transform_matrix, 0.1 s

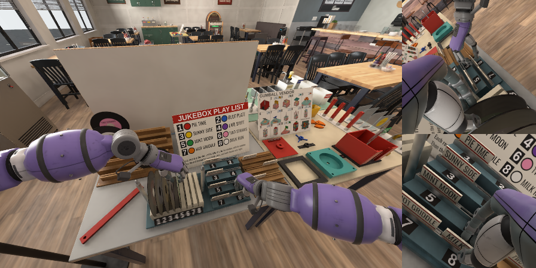R 426 -134 56, 4 3 -100, 89 46 5, 13, tips 15 32 125, 21 61 125, 4 60 123, -12 62 121. L 384 129 182, 1 -4 -100, -22 97 -4, 14, tips 15 -33 124, 21 -62 125, 4 -62 125, -13 -62 121. Base. Head 6 42. Camera 141 9 641, 74 8 -67, 11 -99 0
right matrix: -0.457 0.888 0.037 0.426 0.889 0.457 0.028 -0.134 0.008 0.046 -0.999 0.056; gripper: 0.013; thumb: 0.015 0.032 0.125; index: 0.021 0.061 0.125; middle: 0.004 0.060 0.123; ring: -0.012 0.062 0.121
left matrix: -0.975 -0.222 0.011 0.384 -0.222 0.974 -0.035 0.129 -0.003 -0.037 -0.999 0.182; gripper: 0.014; thumb: 0.015 -0.033 0.124; index: 0.021 -0.062 0.125; middle: 0.004 -0.062 0.125; ring: -0.013 -0.062 0.121
base: 0.000 0.000 0.000
head: 0.107 0.739

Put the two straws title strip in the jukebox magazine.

right matrix: -0.459 0.888 0.039 0.429 0.888 0.458 0.028 -0.134 0.007 0.047 -0.999 0.076; gripper: 0.019; thumb: 0.015 0.032 0.124; index: 0.021 0.063 0.126; middle: 0.004 0.067 0.125; ring: -0.013 0.062 0.121
left matrix: -0.975 -0.222 0.011 0.385 -0.222 0.974 -0.036 0.130 -0.003 -0.037 -0.999 0.205; gripper: 0.015; thumb: 0.015 -0.031 0.124; middle: 0.004 -0.061 0.125
head: 0.106 0.738
